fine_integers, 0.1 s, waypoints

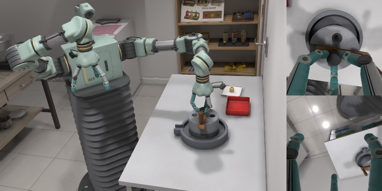R 440 -108 393, 0 0 -100, 0 100 0, 142, tips 0 -82 147, 71 41 147, -71 41 147. L 549 357 155, 0 0 -100, 100 1 0, 27, tips 0 21 147, 19 -11 147, -19 -11 146. Base. Camera 1614 -349 953, -82 32 -48, 42 90 -11
43955,-10808,39339,-22,-31385,4,14210,0,-8181,14668,7069,4080,14674,-7069,4079,14675,54864,35682,15457,22142,22257,-43,2743,0,2130,14692,1910,-1105,14654,-1870,-1118,14645,0,0,0

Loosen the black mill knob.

43947,-10805,39342,-25,-31402,-10,14210,0,-8180,14669,7068,4080,14675,-7068,4079,14675,54885,35724,15498,14673,27794,-27,1288,0,706,14037,239,-10,13760,-323,-191,13806,-6,3,5
